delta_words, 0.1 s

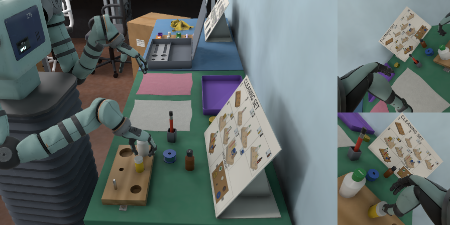R -114 661 779, 2 100 2, 100 -1 -7, 34, tips 13 16 104, 20 63 105, 6 63 105. L -164 508 1095, 0 100 0, -99 0 16, 81, tips 13 10 103, 18 -89 104, 3 -90 105. Base. Camera 763, -2 54 84, 100 4 0

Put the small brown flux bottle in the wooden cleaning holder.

R right 45 up 8 away 8 tipaway 0 open 7t500496500i500503500m500503500 L right 1 down 1 tipaway 0 B500500500
